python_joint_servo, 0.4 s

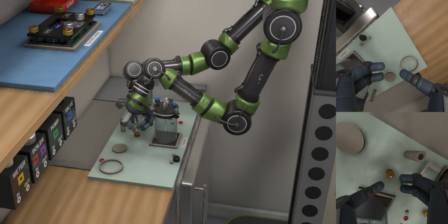R joints -27 40 51 31 -92 88, 609 92 63, 7 -13 -99, 49 -86 15, 29, tips 0 -24 129, 12 22 131, -12 22 131. L joints 3 12 114 -27 -95 -145, 543 299 177, -1 -1 -100, 66 75 -1, 28, tips 0 23 129, 12 -22 130, -12 -22 131. Torso joints 699. Base. Camera 124 1795 1117, 18 -85 -49, -98 -21 0
right.servo_j([-0.474, 0.697, 0.892, 0.549, -1.610, 1.544])
right.gripper.move(0.029)
right.move_thumb(0.000, -0.024, 0.129)
right.move_index(0.012, 0.022, 0.131)
right.move_middle(-0.012, 0.022, 0.131)
left.servo_j([0.061, 0.213, 1.984, -0.466, -1.661, -2.529])
left.gripper.move(0.028)
left.move_thumb(0.000, 0.023, 0.129)
left.move_index(0.012, -0.022, 0.130)
left.move_middle(-0.012, -0.022, 0.131)
torso.move(0.699)
base.move(0.000, 0.000, 0.000)

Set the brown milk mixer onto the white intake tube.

right.servo_j([-0.477, 0.702, 0.852, 0.549, -1.579, 1.523])
left.servo_j([0.098, 0.201, 1.933, -0.490, -1.604, -2.475])
left.move_thumb(0.000, 0.022, 0.129)
